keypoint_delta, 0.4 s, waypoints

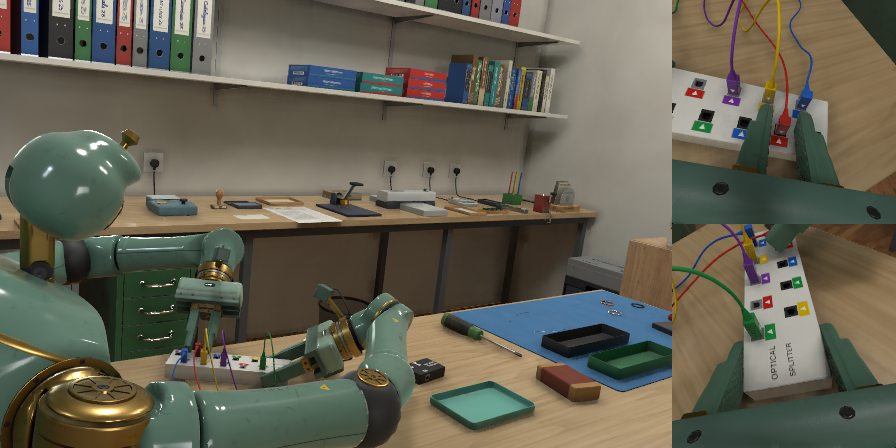R -65 448 1001, -87 49 0, 0 -1 100, 60. L -190 420 1015, 0 59 -81, -100 0 0, 20. Camera 464, 2 19 98, 100 -10 0

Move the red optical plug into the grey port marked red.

R499511501502503509502503489 L501500501520501501480501500
